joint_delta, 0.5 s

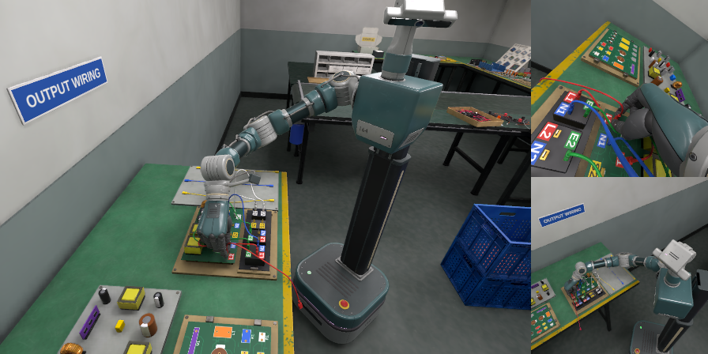R joints 61 23 -58 67 73 -57 -9, 673 -3 847, -7 18 -98, 74 67 7, 0, tips 16 38 124, 16 57 125, 6 45 63, -10 43 56, -22 42 51. Torso joints 653. Base. Camera 942 457 1425, -55 -64 -54, -78 62 5

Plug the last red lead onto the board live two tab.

R492496499488501506489500t504534482i507465480m500500500r500500500l500500500 B500500500
